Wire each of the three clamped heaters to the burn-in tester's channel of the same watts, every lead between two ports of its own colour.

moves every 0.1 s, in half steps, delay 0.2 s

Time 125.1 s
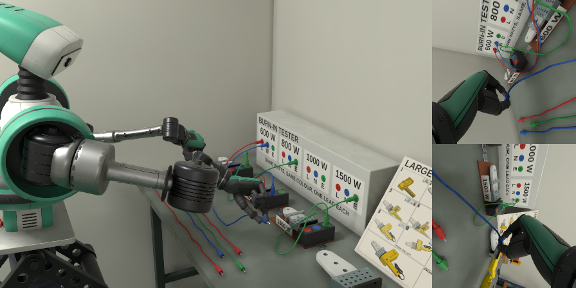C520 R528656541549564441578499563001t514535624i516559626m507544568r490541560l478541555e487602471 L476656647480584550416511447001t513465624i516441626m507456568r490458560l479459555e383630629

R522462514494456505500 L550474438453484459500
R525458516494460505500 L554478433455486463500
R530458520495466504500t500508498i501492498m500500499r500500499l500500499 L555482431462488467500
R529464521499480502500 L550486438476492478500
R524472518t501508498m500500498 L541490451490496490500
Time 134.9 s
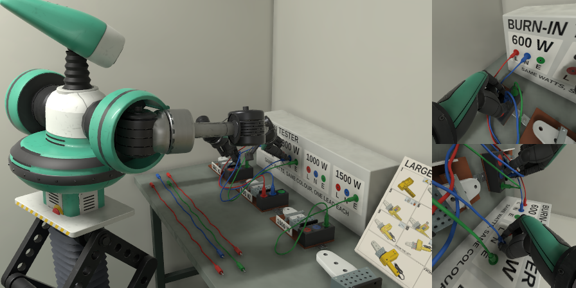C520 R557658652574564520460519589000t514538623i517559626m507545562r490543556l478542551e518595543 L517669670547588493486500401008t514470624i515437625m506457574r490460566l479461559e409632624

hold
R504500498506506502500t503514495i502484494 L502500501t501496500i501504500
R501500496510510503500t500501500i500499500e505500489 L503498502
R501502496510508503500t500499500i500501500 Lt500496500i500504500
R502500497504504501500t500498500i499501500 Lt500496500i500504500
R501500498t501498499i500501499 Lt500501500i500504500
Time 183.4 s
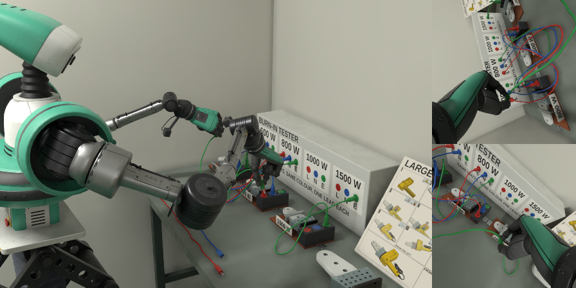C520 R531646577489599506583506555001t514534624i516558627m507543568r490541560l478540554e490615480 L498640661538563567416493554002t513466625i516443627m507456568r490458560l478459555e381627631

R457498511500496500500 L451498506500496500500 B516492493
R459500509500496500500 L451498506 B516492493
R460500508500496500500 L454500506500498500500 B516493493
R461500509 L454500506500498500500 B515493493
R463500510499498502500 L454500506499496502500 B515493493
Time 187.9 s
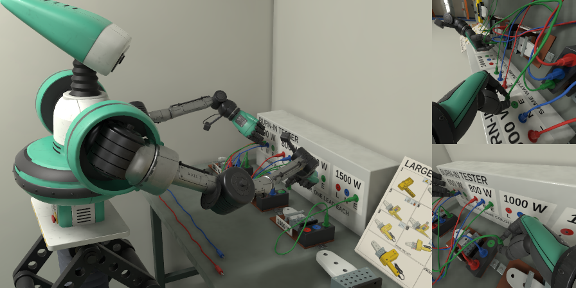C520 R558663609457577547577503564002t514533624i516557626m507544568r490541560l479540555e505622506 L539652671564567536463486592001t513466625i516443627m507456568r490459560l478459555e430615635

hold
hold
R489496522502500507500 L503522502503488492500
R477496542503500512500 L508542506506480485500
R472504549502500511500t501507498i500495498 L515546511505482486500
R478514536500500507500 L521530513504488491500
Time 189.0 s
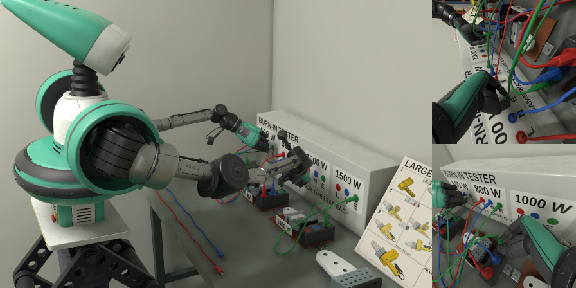C520 R553665618451573548576508565001t514534624i516557626m507544568r490541561l478540555e502617516 L542660674565560547451487586001t513466625i516443627m507456568r490459560l478459555e429621632

L500500500
hold
hold
R500502500 L503500500
R498506499 L507500500
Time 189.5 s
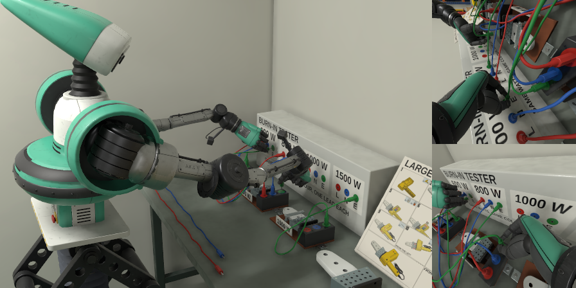C520 R553664618451573548576508565001t514534624i516557626m507544568r490541561l478540555e502617516 L542660674565560547451487586001t513466625i516443627m507456568r490459560l478459555e429621632

R498510499 L512500504
R500514497 L514498508
R498510499
hold
R500502500
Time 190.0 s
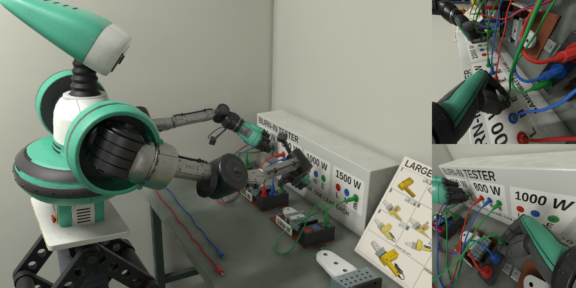C520 R553667618451573548576508565001t514534624i516557626m507544568r490541561l478540555e502617517 L544660675565560547451487586001t514466625i516443627m507456568r490459560l478459555e433619631

Lt501491498i501508498
Lt501491497i501509497m500500499r500500499
Ll501500499
R500504500500498500500t502511497i501491497m500500499r500500499l500500499 L505498504502500501500t501484494i502516494
R500508500503496500500t502512496i502489496m500501498r500501498l500500498e502492501 L506496505503502502500t502476491i504523491m500500498r499499499l500500499
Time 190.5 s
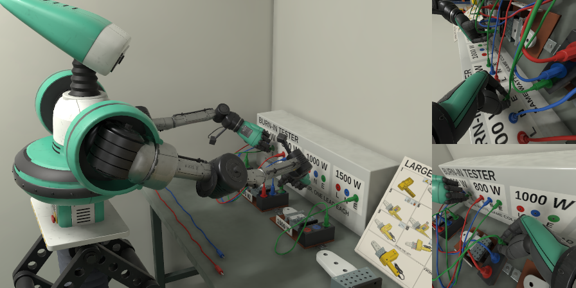C520 R553667618451573548576508565001t514534624i516557626m507544568r490541561l478540555e502617517 L544660675565560547451487586001t514466625i516443627m507456568r490459560l478459555e433619631

R498510499504496498500t502515495i502486495m500500497r500500497l500501498e503494500 L508496506503504502500t503473489i505525489m500500497r499499498l500499498
R501514498502496497500t503517494i503484494m500500497r499501497l500501498e500496500 L510498507505504504500r500499498
R500512500502496497500t502519493i503482493m500500497l500501498e498498503 L511498505i504525489m500499498r500499498l500499498
Rt502521492i503480492e498500503 Lm500499498r500499498
Rt502523491i504478491m500501498r500501499
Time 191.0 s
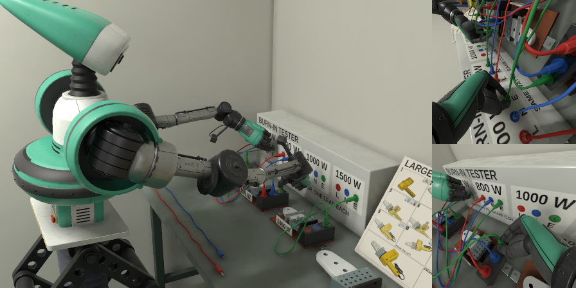C520 R552668618451572549574505567000t515535624i516557626m507544565r490542557l478541552e502616517 L545660675565561547453483587000t513465624i516444626m507456564r490458558l478458552e436616630

Rt502524491i504476490
hold
Rt502524490i504477490
hold
hold
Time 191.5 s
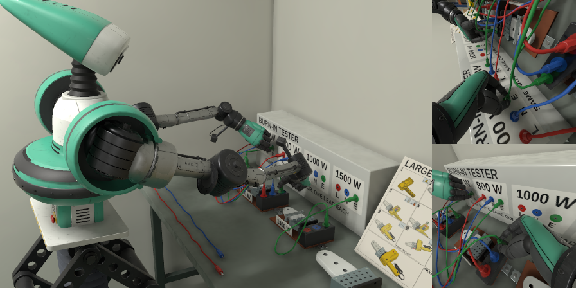C520 R552668618451572549574504568000t514535624i518556626m507545562r490543556l478542551e502615518 L545660676564560547453483587000t513464624i517444626m507455563r490457556l478458551e437615630

hold
R506512499502496497500t505528488i506473487 L514500505505506504500t505470487i504529486
R502518497505490494500t506535482i507466480e485460544 L518500506508508506500t506463481i506536479
R497518498t506536481i508465479e489464539 L516500505508506503500t507462480i507537478
Re494484518 Lt506462480
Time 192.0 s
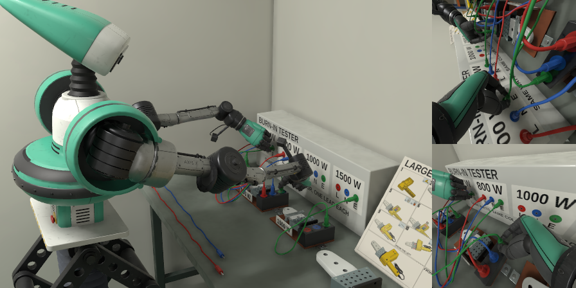C520 R553668618451572549573503568000t514536624i516556626m507545562r490543556l478542551e502614519 L546660676564561547455481587000t514464624i517444626m507455563r490457556l478458551e438614630

Ri507464479
hold
L510500503502502501500
R500514500500498500500 L514500505505504504500
R501514498 L516498505508506506500
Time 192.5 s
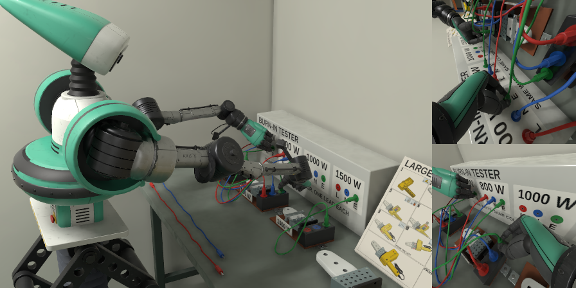C520 R552669618451572549571500571000t515536624i517556626m507545562r490543556l478542551e500609524 L547660676565560547457478588000t514464624i516444626m507455563r490457556l478458551e442611628

L515498503508506503500t505463481i508538477
hold
Lt505469483i507534479e503498500
Lt506476488i506527484
Lt505481491i504523488m500500501
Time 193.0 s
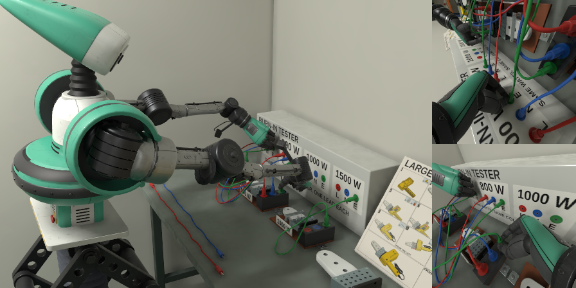C520 R552669617451572549570499571000t515537624i517557626m507545562r490543556l478542551e501610523 L549658676565560547461473588000t513456622i517450624m507455563r490457556l478458551e448603625

Lt504486495i503518492m500501502r500501501l501501501
Lt504491497i502513495m500501503r500501502l501501502
Lt503497499i501508497m500501503r500501503l501501503
Lt503499500i501506498m500500504r500501503l500501503
Lr500501503
Lm500500503r500501503l500501502
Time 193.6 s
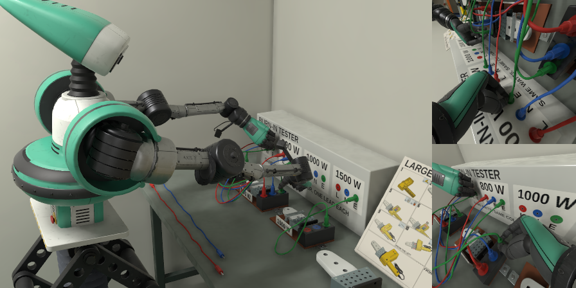C520 R552669617451572549570499571000t515537624i517557626m507545562r490543556l478542551e501610523 L549658676565559547461473588000t513457622i517448625m507456566r490458559l479459554e448604625

hold
hold
L496506505489490495500t503500501i501506498m500500501r500500501l501500501
L492502504479480487500t503507501i500498499m500500502r500500502l501500502
L490500503481480486500t502513502i499489500m499500504l501501502
L494500501489490492500t501514501i498486500r500500502l500500502
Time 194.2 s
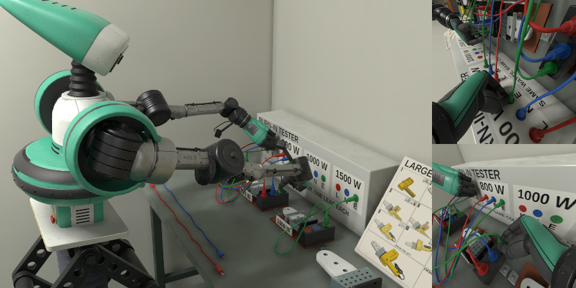C520 R552669617451572549570499571000t515537624i517557626m507545562r490543556l478542551e501610523 L549658676565560547459476588000t513458623i517447626m507456570r490459562l479460556e446606626

Rt503535482 L490490497t500511501i498487500r500500502l500500502
L472472487t500505500i499494500m500500501
L451458479
L428444470
L411432462i500501500
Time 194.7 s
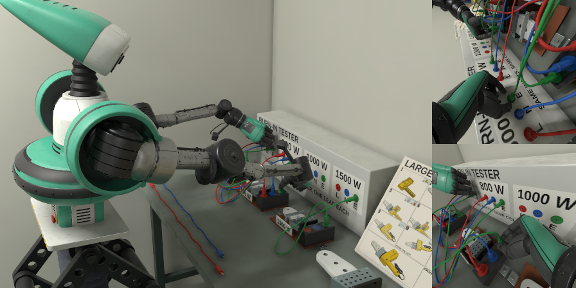C520 R553669618451572549570499571000t516537624i517557626m507545562r490543556l478542551e501610523 L545655675565560547450487586014t515473624i515433625m506456574r490459566l479461559e434617631

L404432455e375500540
Re498508496 L405438453
L419452461
L438462470
L466480482
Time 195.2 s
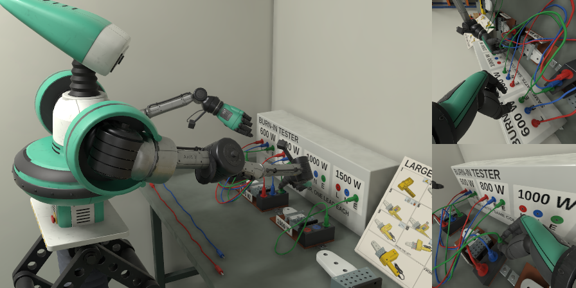C520 R552669618451572549570499571000t515537624i517557626m507545562r490543556l478542551e501610523 L523640665565560547450486586014t515473624i515433625m506456574r490459566l479461560e404620641

L486492495
hold
hold
hold
hold
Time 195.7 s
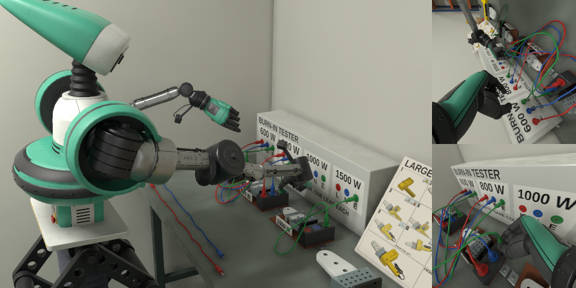C520 R552669618451572549570499571000t515537624i517557626m507545562r490543556l478542551e501611523 L514634661565560547450487586014t515473624i515433625m506456574r490459566l479461560e394617643

L503502502
hold
L503502502
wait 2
R498512499t503534483i507463478
Re504528481 L502498501
R498510499e510548465
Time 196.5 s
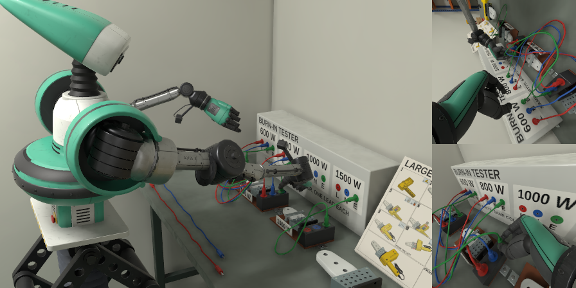C520 R552669618451572549570499571000t515537624i517557626m507545562r490543556l478542551e501611523 L515635661565560547450487586014t515473624i515433625m506456574r490459566l479461560e395617643

Re515558459 Le502510504
Re514554463 Le502514507
R497512500e516552467 Le502518507
Re517548470 Le504520508
Re515544476 Le504522508
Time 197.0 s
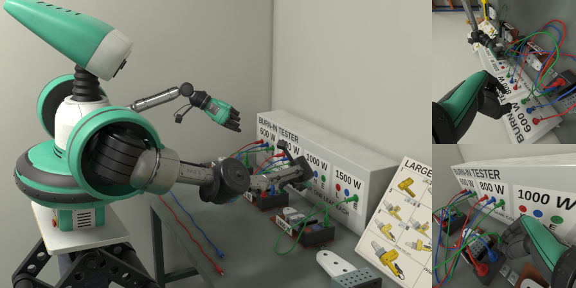C520 R553669618451572549570499571000t515536624i516557626m507545562r490543556l478542551e504620516 L515634661565560547450487586014t515473624i515433625m506456574r490459566l479461560e395619644

Re511538481 L502500501e505518506
R498514499 L502502501e504514505
Le502508504
hold
hold
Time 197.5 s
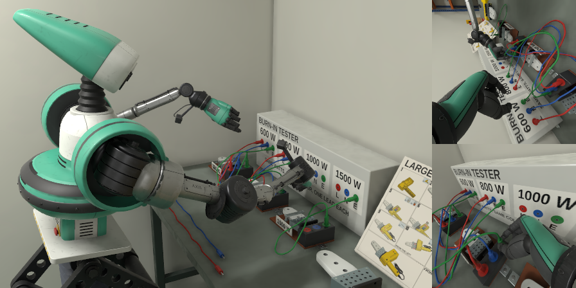C520 R553669618451572549570499571000t515536624i516557626m507545562r490543556l478542551e507630510 L515635661565560547450487586014t515473624i515433625m506456574r490459566l479461560e396624646

hold
hold
R498516499498498499500
R498518499500496497500t503533484i507464479
R500518500501494496500t503532485i507465480
R502520501t502531486i506466481
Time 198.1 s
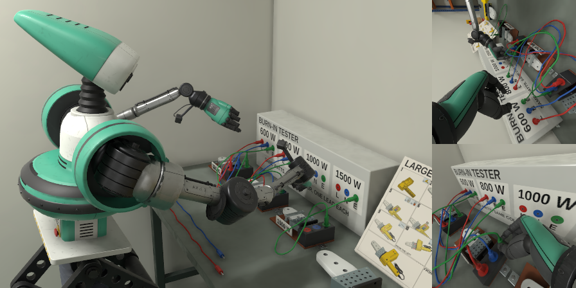C520 R553669618451572549570499571000t515536624i516557626m507545562r490543556l478542551e508630510 L515634661565560547450487586014t515473624i515433625m506456574r490459566l479461560e396624646

R502520501
R502522501498498499500t501530486i506467482
hold
R497520500
R497520498
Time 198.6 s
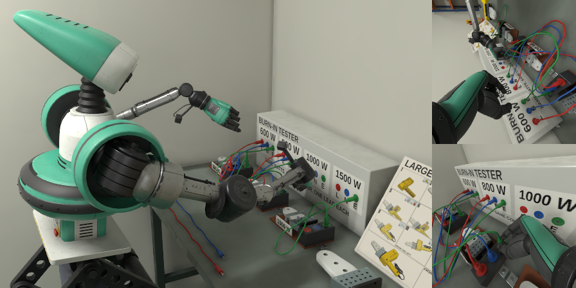C520 R553669618451573549568496574000t516536624i517556626m507545562r490543556l478542551e507630511 L514634661565560547450487586014t515473624i515433625m506456574r490459566l479461560e396624646

R497520498
R498520499
R499520502
hold
Rt500529487i506468483
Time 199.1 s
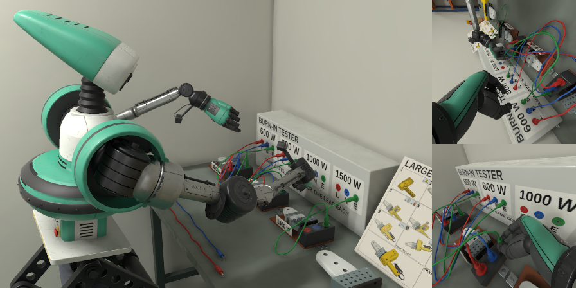C520 R553669618451573549567496574000t516536624i517556626m507545562r490543556l478542551e508630511 L515635661565560547450487586014t515473624i515433625m506456574r490459566l479461560e396624646

hold
hold
R497522498t499530486i506467482
R495524496
R495526496t499531486i506466481
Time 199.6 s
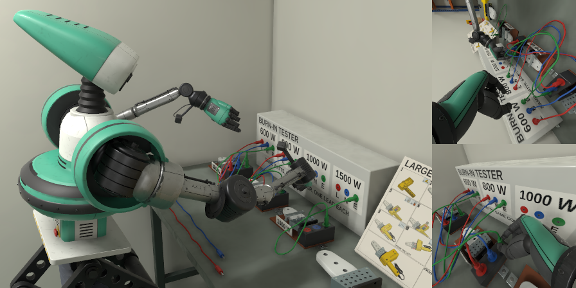C520 R553669618451573549567496574000t516536624i516556626m507545562r490543556l478542551e507630511 L515634661565560547450487586014t515473624i515433625m506456574r490459566l479461560e396624646

R498526499
R500526500t503531485i506467482
R502528501
R498526499
R496524499
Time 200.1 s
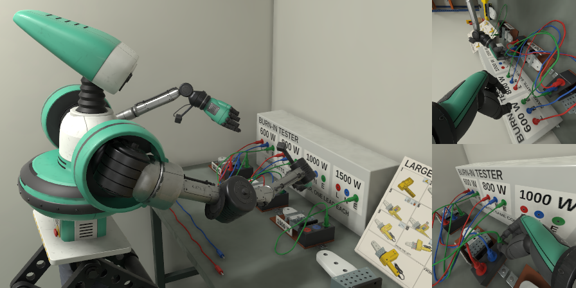C520 R553669618452573549568495574000t516536624i517556626m507545562r490543556l478542551e507630511 L514634661565560547450487586014t515473624i515433625m506456574r490459566l479461560e396624646

R486510505t503525488i506474485
R485504504i506473484
R486504505t500494503i500502502m499499512r500497510l501497508
R490504507t501505499i501493497m499499511r500497509
Rt500497502i500501501m499499509r500498508
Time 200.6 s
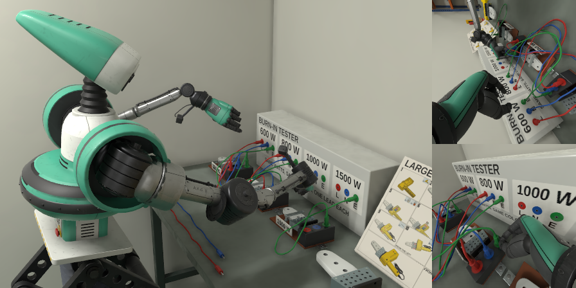C520 R554672616452573548568496573000t515543622i517551624m507545562r490543556l478542551e507631510 L515635661565560547450487586014t515473624i515433625m506456574r490459566l479461560e396624646

Rt500502501i500499500m500500503
hold
Rt500502499i501494498
R489506509499502502500t501505498i502491497m500500499r500500499
R489504509490514510500t500501499i501495498
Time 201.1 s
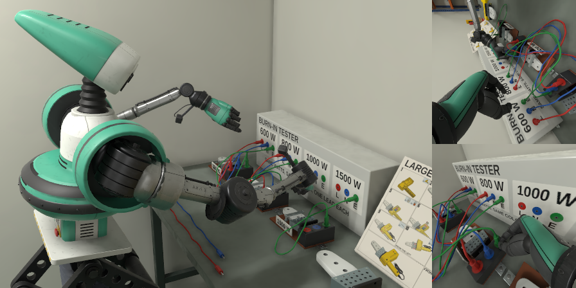C520 R554672616452573548568496573000t515541624i516554626m506543574r490540566l479539559e507631511 L515635661565560547450487586014t515473624i515433625m506456574r490459566l479461560e396624646

R490500507483524517500t500495500i499504499m500500499
R490498507486518512500t500490501i499510500m500500501r500500501
R490498507494508505500t501489501i499510500
Rt502491501i499509500
Rt501496500
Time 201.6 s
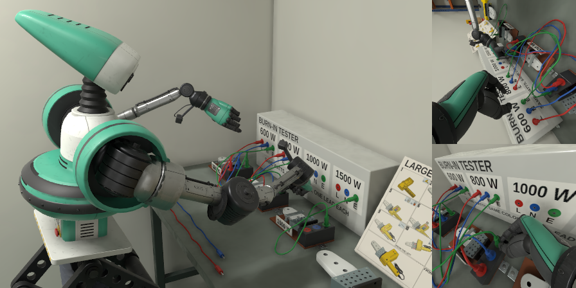C520 R553672617452573548576508565000t514537624i516557625m506543574r490540566l479539559e508630510 L515635662565560547450487586014t515473624i515433625m506456574r490459566l479461560e396624646

Rt500499500
R500500500500500497500t500501500
R496492502494500488500
R495484504485498477500
R494476505480498470500i500499500
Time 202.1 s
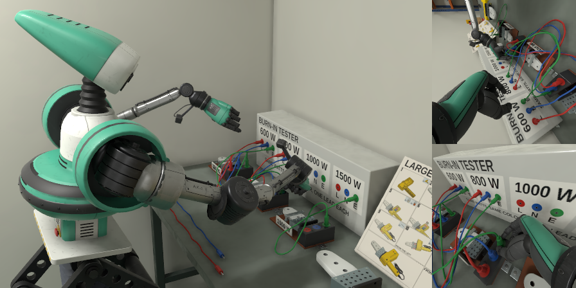C520 R553672618452574548576508564010t515529625i515565625m506544575r490540566l479539559e508630510 L515635662565560547450487586014t515473624i515433625m506456574r490459566l479461560e396624646

R496478505481498471500i500498500
R496488505489500482500
R499494502496500492500
hold
hold
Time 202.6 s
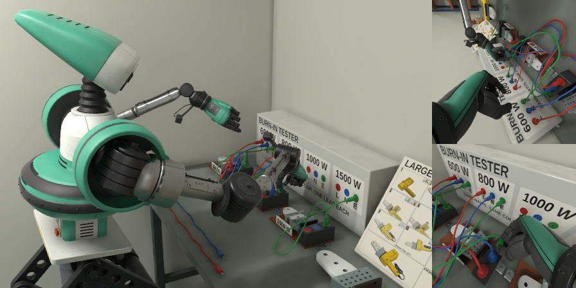C520 R552668618469588536577501564009t515530625i515564625m506543574r490540566l479539559e510627509 L515635662565560547450487586014t515473624i515433625m506456574r490459566l479461560e396624646

hold
hold
R497502500
hold
hold
hold
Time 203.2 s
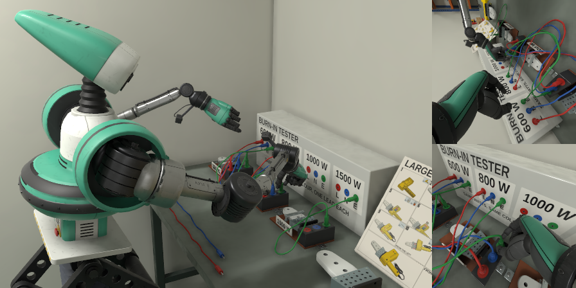C520 R552668618469588536577500564009t515530625i515564625m506543574r490540566l479539559e510627508 L515635662565560547450487586014t515473624i515433625m506456574r490459566l479461560e396624646

R498498499t500506500i500496500
hold
R498498499t500506500i501496500
Rt500501499i501495500
Rt500502499i500498500
Rt501516495i502486495m500500498r500501498l500501499
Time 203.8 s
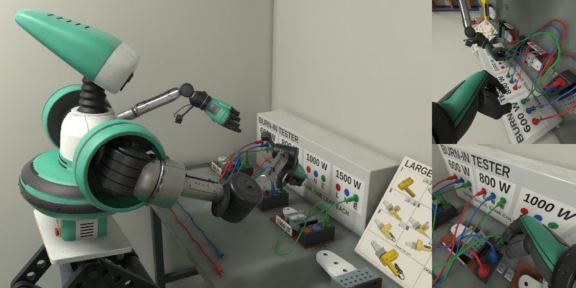C520 R552668618469588536577500564002t515534625i516560626m506543574r490540566l479539559e510628508 L515635662565560547450487586014t515473624i515433625m506456574r490459566l479461560e396624646

Rt503531487i505473487m500500497r500500497l501500498
Rt505540479i507465479m500500497r500500497l501500497
Rm500500497r500500497l501501497
Ri508464478m500500497r500500497l501500497
Rt506538479m500500497r500500497l500500498
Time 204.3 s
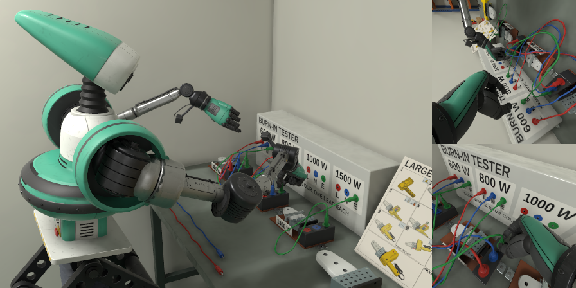C520 R552668618469588536577500564000t515537624i516558625m506544572r490540564l479539557e510628508 L515635662565560547450487586014t515473624i515433625m506456574r490459566l479461560e396624646

Rm500500497r500500497l500500498
R498502499500498500500
R498508499501494498500m500500497r500501497l500501498
R497514498502492497500
R498520496504492495500m500500497l500501498
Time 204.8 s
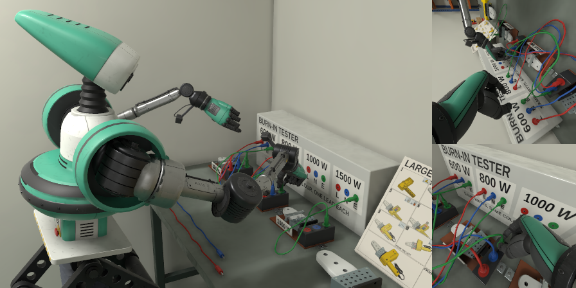C520 R552668618469588536576500565000t515537624i516558625m506544567r490540559l479540553e510628508 L515635662565560547450487586014t515473624i515433625m506456574r490459566l479461560e396624646

R498526496502492497500e499504494
R498532496m500501498r500501499l500501499
R498532496
hold
Rm500500499r499501499
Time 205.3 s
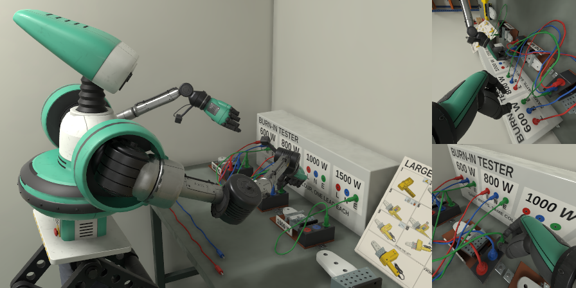C520 R551669618470588538572495569000t516538624i516558625m506545564r490541557l478541551e510628507 L515635661565560547450487586014t515473624i515433625m506456574r490459566l479461560e396624646

hold
hold
R498514499492506504500t503528488i505473487 L499504504498484499500
R498502499490514507500t500508497i501491497 L497508508498468496500
R498500499t500499500i500501500 L497508508496462495500
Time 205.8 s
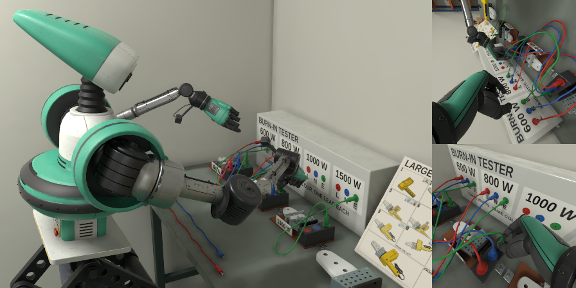C520 R551669618470587538572495569000t516538624i516559625m506545563r490542556l478542551e510628507 L514635661564560547450487585014t515473624i515433625m506456574r490459566l479461560e396624646

R499498494t501499500i500501500 L495506506495460494500
R509476474t501499500i500501500 L495502504495460494500
R515450452496502499500t501498500i500501500 L496504502496460495500
R505428425481506489500t500493500i500503499m500500502r500500502l500499501 L496502502496460495500
R484424409463512480500i500503499m500497504r500499504l500499504 L496504502496460495500
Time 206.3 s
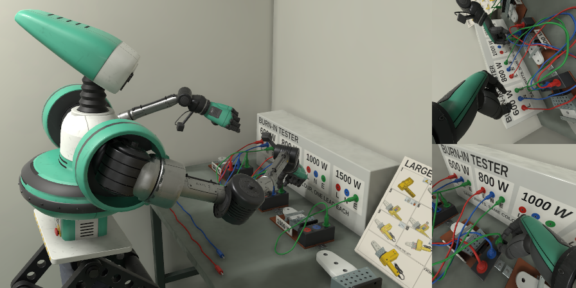C520 R552666615469588536577501564002t516536624i516562626m507545563r490542556l478542551e511627505 L513637664548560564423492564014t515473624i515433625m506456574r490459566l479461560e392625645

R472436403450516473500i499502500m500500505l500499503 L496504505496460495500
R469454403445518470500m500500504r500499506l501499505 L496504505496460495500
R472474406444518469500m500502505 L496506505496460495500
R474486407441520469500m500500506r500499505l500500503e512460497 L498506506496460495500
R476496408441520469500r500500502l500500502e510464507 L498504506496460495500
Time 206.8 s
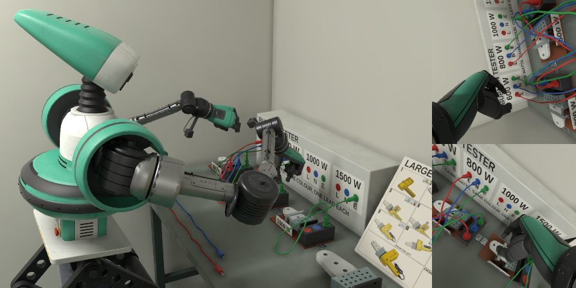C520 R549651590492600505585505553010t516529624i515565626m507544568r490541562l478540556e519620492 L511638666525561575406498533014t515473624i515433625m506456574r490459566l479461560e397630643

R478500407441520469500m500499503r500500502 L497504508496460495500
R482508403441518469500 L495506506495460496500
R483512398442518470500l501500501 L494506508495462496500
R485518395448516472500e509454491 L492508511498466496500
R487520396458514477500l501499501e514412488 L488510516498472496500
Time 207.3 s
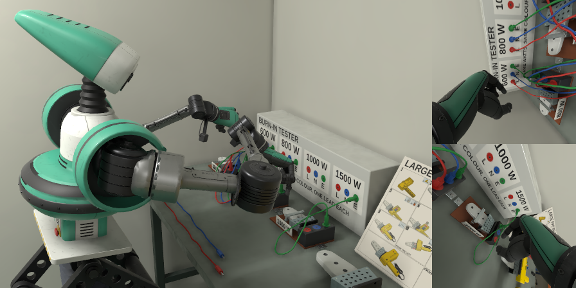C520 R544651565515589456593502535010t516529624i515565626m507543574r490540566l478540559e521613491 L509639668500564577400502498014t515473624i515433625m506456574r490459566l479461560e406637639

R494516406472510484500e512420477 L483514520498484499500
R495514425485508494500e507460470 L481514519500494500500
R496508458e503486480 L486508512
hold
R500500497
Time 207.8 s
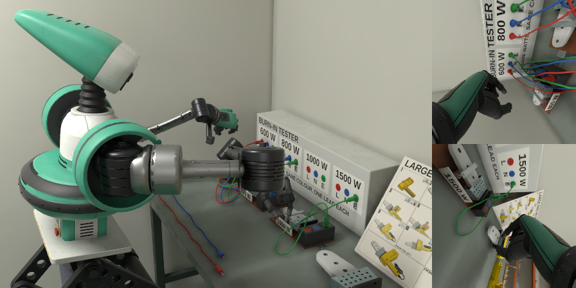C520 R542655541521572434596496527010t516529624i515565626m507543574r490540566l479539560e523599486 L505642672489565575402504482014t515473624i515433625m506456574r490459566l479461560e408639637

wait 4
L500498497
hold
L498498499
hold
hold
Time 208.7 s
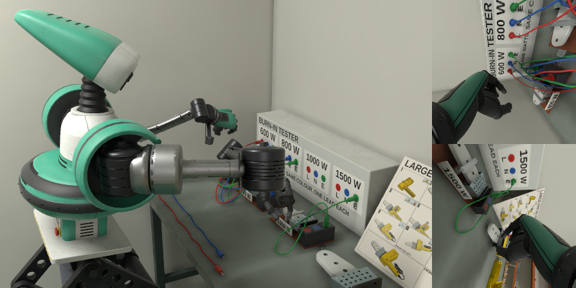C520 R542655540521572433596497526010t516529624i515565626m507543574r490540566l479539560e523599485 L505642672489565576402504482014t515473624i515433625m506456574r490459566l479461560e407639637

B497501501
B487504506
B473508512
B459511518
B448514523
B441516526
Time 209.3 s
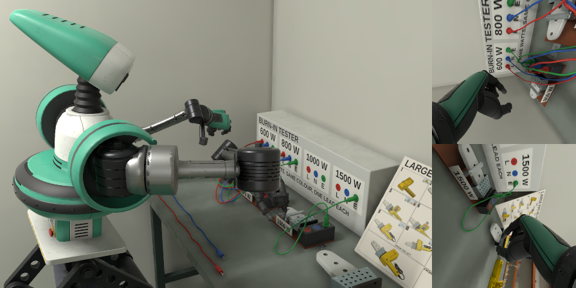C520 R538656542521572434596498528010t516529624i515565626m507543574r490540566l479539560e519599485 L499643673487565575402503480014t515473624i515433625m506456574r490459566l479461560e401639636

B438517527
B440516526
B446515524
B456512520
B468509515
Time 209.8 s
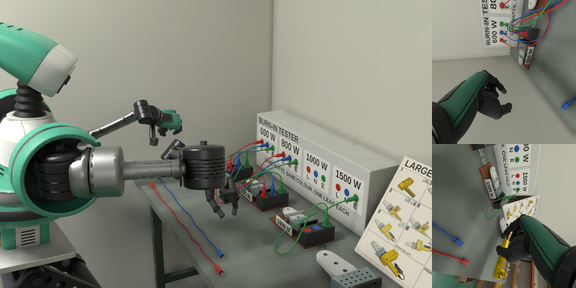C520 R505655545528571436593497536010t516529624i515565626m507543574r490540566l479539560e492599488 L454642672481565574404504472014t515473624i515433625m506456574r490459566l479461560e361638627

B482505508
R509504501499500502500
hold
hold
hold
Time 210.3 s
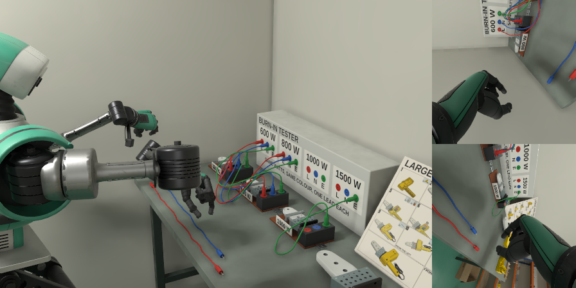C520 R488655545531571437591496541010t516529624i515565626m507543574r490540566l479539560e479599488 L432642670478565573406505468014t515473624i515433625m506456574r490459566l479461560e342638621

hold
hold
hold
hold
hold
